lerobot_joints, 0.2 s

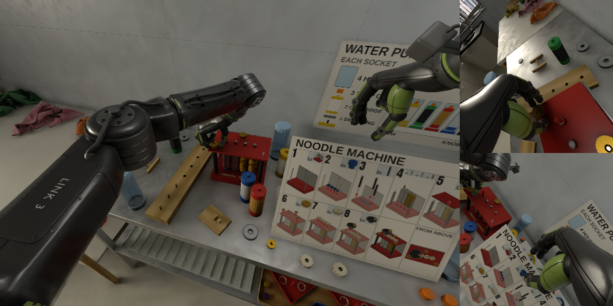R joints 128 68 -95 119 93 -82 42, 423 -260 1181, 0 0 -100, 98 18 0, 34, tips 15 22 125, 24 72 126, 7 71 125, -10 40 66, -22 39 59. L joints 92 -3 -96 48 67 -110 126, 590 60 988, 0 -1 -100, -18 -98 1, 28, tips 15 -25 124, 24 -68 125, 6 -68 125, -10 -40 64, -22 -39 58. Torso joints 430. Base. Head 1 43. Camera 106 -1 1404, 73 2 -69, 2 -100 0
{"right_j1.pos": 128.4, "right_j2.pos": 67.9, "right_j3.pos": -95.1, "right_j4.pos": 118.9, "right_j5.pos": 92.6, "right_j6.pos": -82.0, "right_j7.pos": 42.4, "right_grip.pos": 36, "right_thumb_x.pos": 15.0, "right_thumb_y.pos": 22.2, "right_thumb_z.pos": 124.8, "right_index_x.pos": 23.9, "right_index_y.pos": 71.6, "right_index_z.pos": 125.7, "right_middle_x.pos": 6.5, "right_middle_y.pos": 71.3, "right_middle_z.pos": 125.1, "right_ring_x.pos": -10.0, "right_ring_y.pos": 40.1, "right_ring_z.pos": 65.8, "right_little_x.pos": -21.5, "right_little_y.pos": 39.2, "right_little_z.pos": 59.5, "left_j1.pos": 92.2, "left_j2.pos": -3.4, "left_j3.pos": -95.6, "left_j4.pos": 48.3, "left_j5.pos": 67.0, "left_j6.pos": -110.2, "left_j7.pos": 126.5, "left_grip.pos": 29, "left_thumb_x.pos": 14.9, "left_thumb_y.pos": -25.1, "left_thumb_z.pos": 124.4, "left_index_x.pos": 24.2, "left_index_y.pos": -68.3, "left_index_z.pos": 125.2, "left_middle_x.pos": 6.0, "left_middle_y.pos": -68.2, "left_middle_z.pos": 124.9, "left_ring_x.pos": -9.7, "left_ring_y.pos": -40.0, "left_ring_z.pos": 64.1, "left_little_x.pos": -21.6, "left_little_y.pos": -38.9, "left_little_z.pos": 58.0, "t1.pos": 430.2, "forward.pos": 0.0, "left.pos": 0.0, "turn_left.pos": 0.0, "pan.pos": 1.1, "tilt.pos": 43.2}

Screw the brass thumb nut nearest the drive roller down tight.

{"right_j1.pos": 128.4, "right_j2.pos": 67.8, "right_j3.pos": -95.1, "right_j4.pos": 119.0, "right_j5.pos": 92.6, "right_j6.pos": -82.1, "right_j7.pos": 42.5, "right_grip.pos": 36, "right_thumb_x.pos": 15.1, "right_thumb_y.pos": 21.5, "right_thumb_z.pos": 124.6, "right_index_x.pos": 23.9, "right_index_y.pos": 71.5, "right_index_z.pos": 125.7, "right_middle_x.pos": 6.2, "right_middle_y.pos": 71.8, "right_middle_z.pos": 125.1, "right_ring_x.pos": -10.1, "right_ring_y.pos": 40.4, "right_ring_z.pos": 66.4, "right_little_x.pos": -20.9, "right_little_y.pos": 38.6, "right_little_z.pos": 59.6, "left_j1.pos": 91.5, "left_j2.pos": -6.4, "left_j3.pos": -94.7, "left_j4.pos": 41.3, "left_j5.pos": 67.5, "left_j6.pos": -112.6, "left_j7.pos": 129.6, "left_grip.pos": 29, "left_thumb_x.pos": 14.7, "left_thumb_y.pos": -25.2, "left_thumb_z.pos": 124.4, "left_index_x.pos": 24.2, "left_index_y.pos": -67.7, "left_index_z.pos": 125.1, "left_middle_x.pos": 5.9, "left_middle_y.pos": -68.5, "left_middle_z.pos": 124.9, "left_ring_x.pos": -9.7, "left_ring_y.pos": -40.0, "left_ring_z.pos": 66.1, "left_little_x.pos": -21.6, "left_little_y.pos": -39.3, "left_little_z.pos": 59.2, "t1.pos": 430.2, "forward.pos": 0.0, "left.pos": 0.0, "turn_left.pos": 0.0, "pan.pos": 1.2, "tilt.pos": 43.2}
